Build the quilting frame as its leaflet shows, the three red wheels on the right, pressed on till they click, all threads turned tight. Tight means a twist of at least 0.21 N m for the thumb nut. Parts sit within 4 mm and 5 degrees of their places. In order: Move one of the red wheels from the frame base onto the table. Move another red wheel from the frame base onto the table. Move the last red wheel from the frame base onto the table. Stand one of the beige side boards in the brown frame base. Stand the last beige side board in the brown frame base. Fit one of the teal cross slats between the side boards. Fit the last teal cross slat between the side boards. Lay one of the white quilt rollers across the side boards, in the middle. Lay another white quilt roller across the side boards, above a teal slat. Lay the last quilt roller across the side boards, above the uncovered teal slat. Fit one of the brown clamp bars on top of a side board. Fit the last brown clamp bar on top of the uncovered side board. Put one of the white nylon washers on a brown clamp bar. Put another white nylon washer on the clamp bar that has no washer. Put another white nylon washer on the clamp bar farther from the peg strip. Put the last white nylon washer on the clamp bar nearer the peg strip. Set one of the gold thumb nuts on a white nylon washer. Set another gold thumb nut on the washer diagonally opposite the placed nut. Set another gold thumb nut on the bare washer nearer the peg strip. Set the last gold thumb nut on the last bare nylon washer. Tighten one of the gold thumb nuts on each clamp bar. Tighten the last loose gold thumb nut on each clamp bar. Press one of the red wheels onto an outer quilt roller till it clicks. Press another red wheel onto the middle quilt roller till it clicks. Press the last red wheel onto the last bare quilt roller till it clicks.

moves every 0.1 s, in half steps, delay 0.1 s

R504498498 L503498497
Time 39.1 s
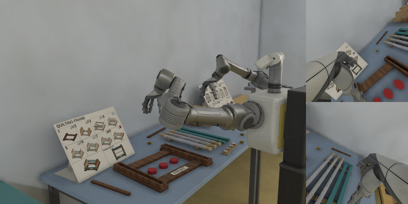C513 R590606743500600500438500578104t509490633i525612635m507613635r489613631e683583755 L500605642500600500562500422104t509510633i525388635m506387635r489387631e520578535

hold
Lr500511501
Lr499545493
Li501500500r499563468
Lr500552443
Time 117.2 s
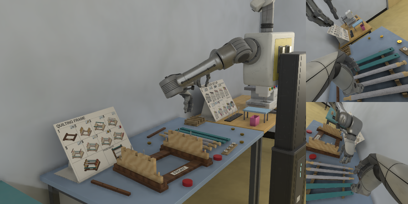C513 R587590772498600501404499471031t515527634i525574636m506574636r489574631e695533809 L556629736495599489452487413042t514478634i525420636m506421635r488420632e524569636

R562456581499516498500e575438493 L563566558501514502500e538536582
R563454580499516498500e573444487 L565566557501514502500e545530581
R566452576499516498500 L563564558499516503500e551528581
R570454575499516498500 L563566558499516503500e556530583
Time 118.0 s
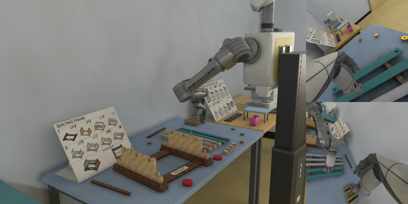C513 R615572806499600501400499494031t515527634i525574636m506574636r489574631e728510802 L582658762489598487434483427042t514478634i525420636m506421635r488420632e544582670

R578448557501516497500 L528560525
R581448553501516497500 L512548508
R580446547499512498500 L499530498
R579448539
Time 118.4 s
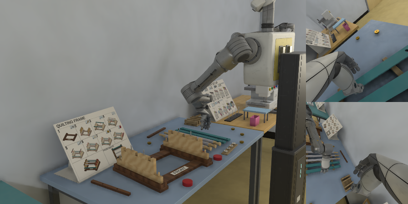C513 R631561819500600500400500506031t515527634i525574636m506574636r489574631e740500793 L589670768488598486432482429042t514478634i525420636m506421635r488420632e555587679

R565458531
R547470519
R525482509
R510492502 L499498498
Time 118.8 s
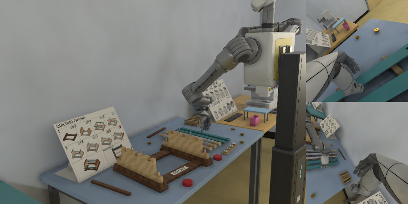C513 R645553826500600500400500508031t515527634i525574636m506574636r489574631e748494786 L589672768488598487432482428042t514478634i525420636m506421635r488420632e556588678

hold
hold
hold
hold
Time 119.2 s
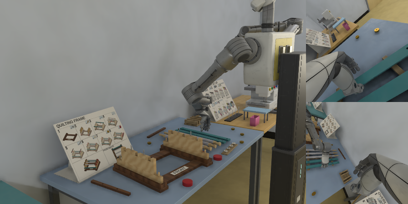C513 R646552827501600500400501508031t515527634i525574636m506574636r489574631e748494785 L589672768488598487433482428042t514478634i525420636m506421635r488420632e556588678

R500498494 L500498496
R499498492 L500498494
hold
hold
hold
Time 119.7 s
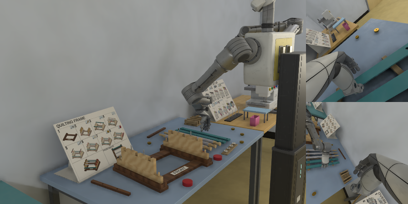C513 R646552826501600500400501508031t515527634i525574636m506574636r489574631e749494785 L589672768488598487433482428042t514478634i525420636m506421635r488420632e556588678

L499500498
L499512498
L499524498500502500500
L501530497
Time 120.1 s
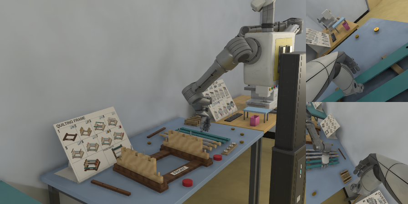C513 R646552826501600500400501508031t515527634i525574636m506574636r489574631e749494785 L588674768488598487432482428042t514478634i525420636m506421635r488420632e556588678

L501528497
L501518497
hold
hold
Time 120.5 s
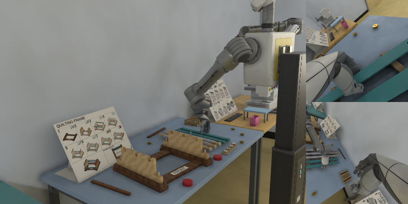C513 R646552826501600500400501508031t515527634i525574636m506574636r489574631e749494785 L588679768488598487432482429042t514478634i525420636m506421635r488420632e560590680

hold
Lt501494500i500505500m500504500r500504500
Lt501493500i500507500m500505500r500505500
Lt501493500i500507500m500505500r500506500
Lt500500499i500507500m500505500r500506500
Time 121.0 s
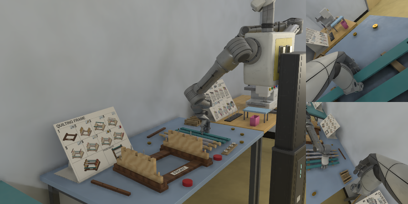C513 R646552826501600500400501508031t515527634i525574636m506574636r489574631e749494785 L588679768488598487432482429032t515473634i525426636m506425635r488424632e560590680

Lt500502500i500504500m500505500r500506500
Li500501499m500505500r500506500
Li500500499m500505500r500506500
Lm500502500r500501500
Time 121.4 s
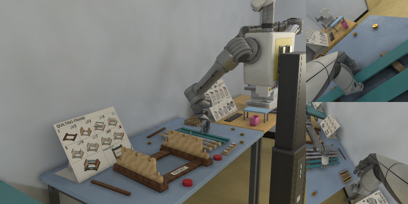C513 R646552826501600500400501508031t515527634i525574636m506574636r489574631e749494785 L588679768488598487432482429030t514476635i525429636m506430636r488431632e560590680

Lt501491498i500505499m500501499r500502499
Lt502484496i499509498m500502498r500503499
L498498496502500499500t502480495i499511497m500504498
Lt501482495m500505498
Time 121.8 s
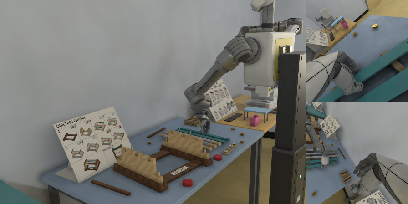C513 R646552826501600500400501508031t515527634i525574636m506574636r489574631e749494785 L588679768488598487432482429027t515474634i525431635m506430635r488432632e560590680

L500488496t501483496r500504499
L501468497t501483496
L499442498t501483496
L496416495t501483496
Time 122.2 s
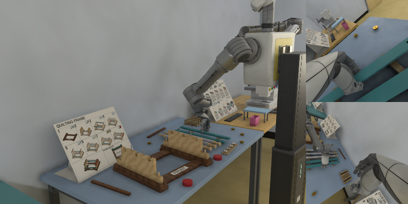C513 R646552826501600500400501508031t515527634i525574636m506574636r489574631e749494785 L588677768488599488432483429026t515473634i525431635m506431635r488432632e558589678

L492398492t501483496
L485390489t501483496e446454494
L476388484t501483496r501504498
L466392480t501483496
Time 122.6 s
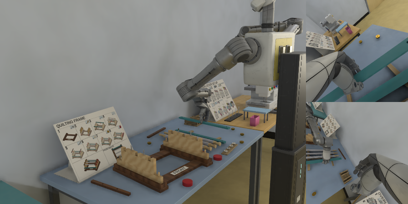C513 R646552826501600500400501508031t515527634i525574636m506574636r489574631e749494785 L586654767488599489432483429026t515473634i525431635m506431635r488432632e548583675

L454398473t501483496
L443402467t501483496r500503499
L433412459497496499500t501483496
L424424453497490499500t501483496
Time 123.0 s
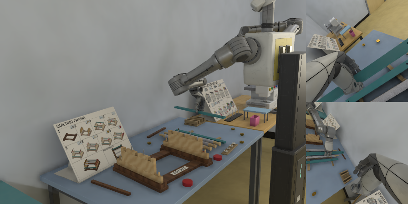C513 R646552826500600500400501508031t515527634i525574636m506574636r489574631e749494785 L576634761488599489432484428026t515473634i525431635m506431635r489432631e535572669

L416438448498480501500t501483496
L412448444498472501500t501483496
L409458438497468499500t501483496
L410466434499468498500t501483496
